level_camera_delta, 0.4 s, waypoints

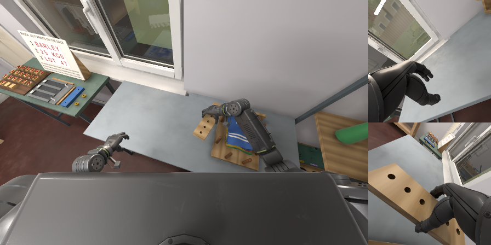R 145 606 344, 0 100 -1, -83 1 56, 65, tips 13 -2 105, 20 76 105, 5 76 105, -8 35 47, -18 35 43. L -300 599 199, 3 98 20, -14 20 -97, 40, tips 12 -13 104, 20 -66 105, 5 -66 105, -8 -34 55, -18 -33 50. Base. Head 0 62. Camera 760, 0 88 47, 100 0 0

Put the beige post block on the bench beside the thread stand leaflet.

R425509574501466501485t500517501i499489500m500491499r500499501l500500500 L500500500500500500500t501500500i500500500m500500500r500500500l501500500 B500500500
